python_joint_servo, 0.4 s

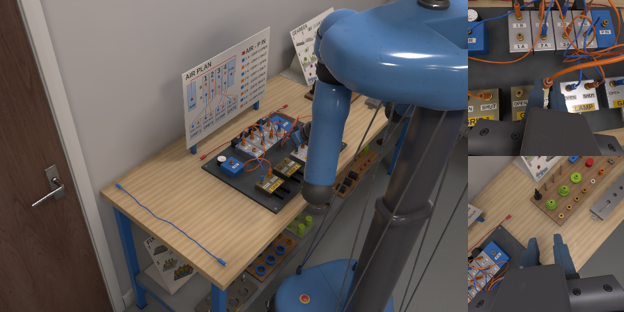R joints -10 18 124 -12 -109 11, 571 -176 365, 56 -10 -82, -15 -99 2, 24. L joints -30 -29 126 -29 -71 49, 367 166 148, 60 17 -78, 27 -96 -1, 11. Torso joints 841. Base. Camera -840 854 1279, 70 -26 -66, -33 -94 2
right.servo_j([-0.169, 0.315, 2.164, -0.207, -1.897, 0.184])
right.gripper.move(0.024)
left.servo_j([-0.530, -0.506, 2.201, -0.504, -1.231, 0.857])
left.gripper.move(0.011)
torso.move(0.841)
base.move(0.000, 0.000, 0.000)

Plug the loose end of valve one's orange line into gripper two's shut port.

left.servo_j([-0.532, -0.510, 2.032, -0.538, -1.072, 0.958])
left.gripper.move(0.000)
